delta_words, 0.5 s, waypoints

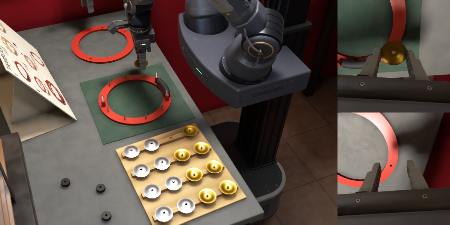R -301 855 1434, 0 100 0, -56 0 83, 44. L -86 884 1139, 0 100 0, -20 0 98, 43. Camera 1766, 0 70 71, 100 0 0

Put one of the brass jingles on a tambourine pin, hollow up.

R right 0 L right 8 down 50 tipaway 0 close 3
